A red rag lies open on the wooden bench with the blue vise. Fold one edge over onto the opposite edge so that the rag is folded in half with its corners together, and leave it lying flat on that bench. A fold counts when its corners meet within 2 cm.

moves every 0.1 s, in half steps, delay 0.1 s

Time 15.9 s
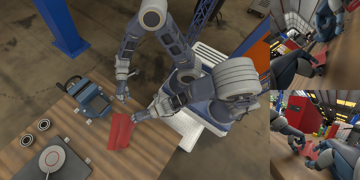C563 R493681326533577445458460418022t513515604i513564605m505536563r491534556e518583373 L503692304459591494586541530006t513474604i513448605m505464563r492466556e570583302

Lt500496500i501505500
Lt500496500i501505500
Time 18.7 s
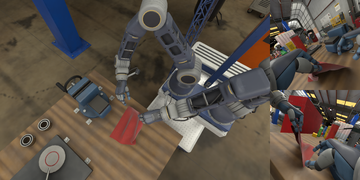C563 R493681326533577445458460418022t513515604i513564605m505536563r491534556e518584373 L510670302453585521582534545000t512468606i514457606m505462553r492464547e595569299

R516502491
R528504483
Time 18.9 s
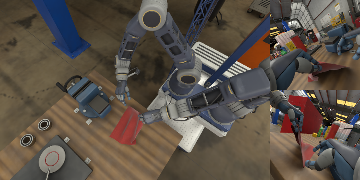C563 R494681325533577445458460418022t513515604i513564605m505536563r491534556e518583373 L510670302453585521582534545000t512468606i514457606m505462553r492464547e595569299

R529508479
R525512478498500501500
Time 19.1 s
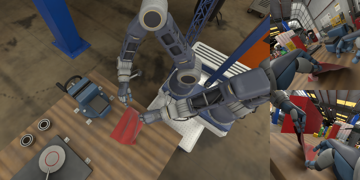C563 R497682323533577445458460418022t513515604i513564605m505536563r491534556e518583372 L510670302453585521582534545000t512468606i514457606m505462553r492464547e595569299

R519516480
R516518483
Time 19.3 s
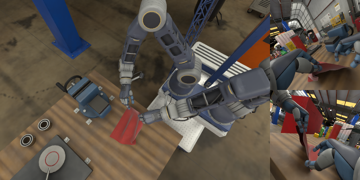C563 R499684320533576445459459419022t513515604i513564605m505536563r491534556e517584372 L510670302453585521582534545000t512468606i514457606m505462553r492464547e595569299

R509524482
R505524484t500503500i500497500
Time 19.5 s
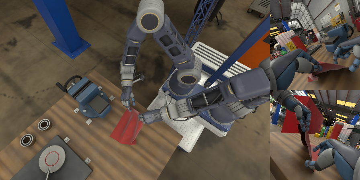C563 R500686319533576445458459419022t513515604i513564605m505536563r491534556e516585372 L510670302453585521582534545000t512468606i514457606m505462553r492464547e595569299

R503514489t500505500i500496500m500500499r500500499
R500502494m499500500
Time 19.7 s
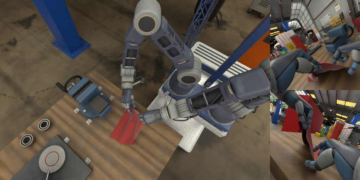C563 R500689317533576445459459419021t513517604i513562605m505536562r491534556e513587371 L510670302453585521582534545000t512468606i514457606m505462553r492464547e595569299

R499496496t500501500m499500500
R497494497t500503500i500496500m500500499
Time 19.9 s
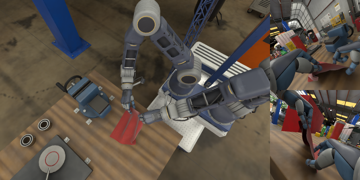C563 R500689316533576445459459419016t513520604i513560605m505536562r491534555e513588371 L510670302453585521582534545000t512468606i514457606m505462553r492464547e595569299

R497496497m501500500r500500501
R499496496t500504500i500496500
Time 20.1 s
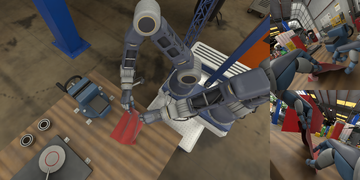C563 R499689316533576445459459419015t513520604i513559605m505536562r491534555e513588371 L510670302453585521582534545000t512468606i514457606m505462553r492464547e595569299

R499496496t500504500i500496500m500500501
R499496496i500496500
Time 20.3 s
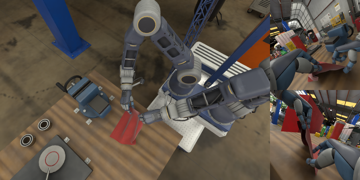C563 R499688315533576445459459419011t513523604i513556605m506536562r491534556e513587370 L510670302453585521582534545000t512468606i514457606m505462553r492464547e595569299

R499496496t500503500i500496500
R497494497t500503500i500496500
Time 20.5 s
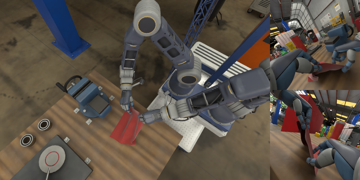C563 R499688315533576445459459419008t513524604i513554605m505536562r491534556e513587370 L510670302453585521582534545000t512468606i514457606m505462553r492464547e595569299

Rt499504500i500496500
Ri500496500
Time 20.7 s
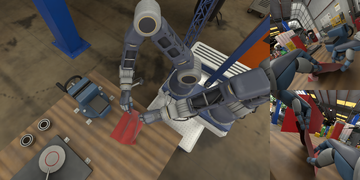C563 R498688314533576445459459419006t513526604i513552605m505536562r491534556e513587370 L510670302453585521582534545000t512468606i514457606m505462553r492464547e595569299

Rt499504500i500495500
Rt500504500i500495500
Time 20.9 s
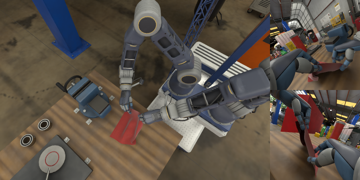C563 R498688314533576445459459419002t512528604i513549605m505536562r491534556e513587370 L510670302453585521582534545000t512468606i514457606m505462553r492464547e595569299

Rt500504500i500495500
Rt500504500i501495499
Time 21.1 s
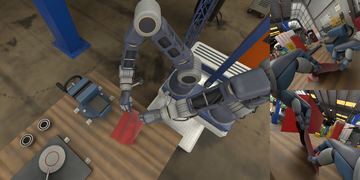C563 R498688314533576445459459419000t512531604i513546606m505536562r491534556e513587370 L510670302453585521582534545000t512468606i514457606m505462553r492464547e595569299

Rt500504500i501494499
Rt500505500
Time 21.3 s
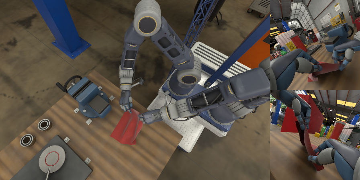C563 R498688314533576445459459419000t512532605i514545606m505536562r491534556e513587370 L510670302453585521582534545000t512468606i514457606m505462553r492464547e595569299

Rt500506500
Rt500507499i500496499
